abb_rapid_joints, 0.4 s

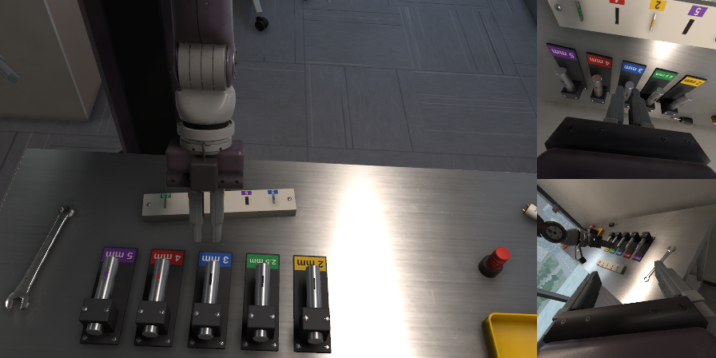R joints 20 1 84 97 -74 -68 -157, 358 -84 985, 53 76 -39, 65 -65 -38, 94. L joints 6 18 70 80 -7 -17 4, 474 222 879, 50 1 -87, -4 100 -1, 14. Torso joints 781. Camera 803 285 1443, -60 3 -80, -2 100 5
T_ROB_R: MoveAbsJ [19.6,0.9,83.8,97.2,-73.9,-67.7,-157.5], vmax, fine, tool0;
T_ROB_R: g_MoveTo 94.0;
T_ROB_L: MoveAbsJ [5.7,17.6,69.8,79.6,-7.0,-17.2,3.7], vmax, fine, tool0;
T_ROB_L: g_MoveTo 14.1;
Set_torso [781.5];

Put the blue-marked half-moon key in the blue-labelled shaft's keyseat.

T_ROB_R: MoveAbsJ [19.5,1.0,83.8,97.1,-73.8,-67.7,-157.5], vmax, fine, tool0;
T_ROB_L: MoveAbsJ [20.7,13.8,73.8,87.4,-19.1,-25.2,3.5], vmax, fine, tool0;
